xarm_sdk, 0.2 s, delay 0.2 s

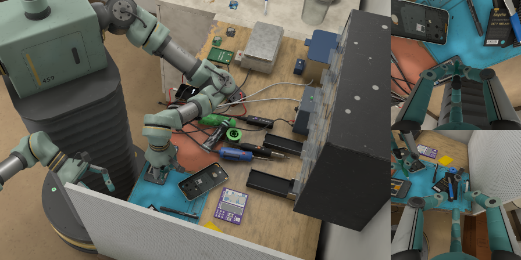R 411 -30 141, 71 50 -50, 49 -86 -15, 36, tips 0 -26 146, 23 13 147, -22 12 146. L 389 166 93, 0 0 -100, 71 -71 0, 6, tips 0 14 146, 9 -5 146, -8 -3 146. Base. Camera 1015 -79 1259, -50 29 -82, 48 87 1
right.set_servo_cartesian([410.8, -30.0, 141.3, -163.5, -58.4, 15.8])
right.set_gripper_position(212)
right.move_thumb(0.0, -25.9, 146.5)
right.move_index(22.8, 13.1, 146.8)
right.move_middle(-21.7, 12.5, 146.2)
left.set_servo_cartesian([388.9, 165.5, 93.2, 180.0, 0.0, 45.1])
left.set_gripper_position(36)
left.move_thumb(0.0, 13.9, 145.9)
left.move_index(9.3, -4.8, 146.5)
left.move_middle(-8.1, -3.2, 145.6)
base.move(0.0, 0.0, 0.0)

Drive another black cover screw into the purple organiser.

right.set_gripper_position(214)
right.move_thumb(0.0, -25.4, 146.1)
right.move_index(22.3, 13.2, 146.2)
right.move_middle(-21.9, 12.5, 146.2)
left.set_servo_cartesian([386.6, 164.1, 90.8, 180.0, 0.1, 81.5])
left.set_gripper_position(204)
left.move_thumb(0.0, -18.9, 122.1)
left.move_index(-21.5, 18.2, 117.6)
left.move_middle(20.7, 19.8, 116.8)
base.move(-0.1, 0.1, 0.0)
